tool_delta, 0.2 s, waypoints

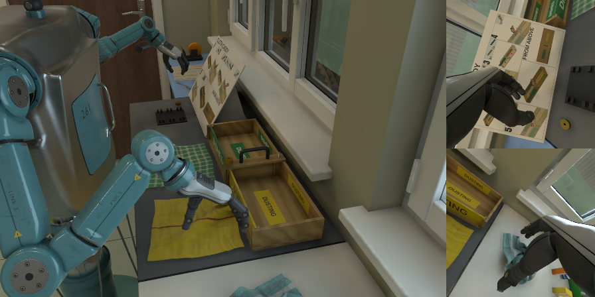R -31 546 605, 0 100 0, 100 0 2, 96, tips 15 -12 123, 21 106 124, 4 106 125. L -210 552 1586, 11 95 29, -94 0 34, 38, tips 15 -20 124, 21 -73 126, 4 -74 126. Base. Camera 735, -1 51 86, 100 2 0

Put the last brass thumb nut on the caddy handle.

R500500500 L474524519498497496501t500500500i500500500m500501500
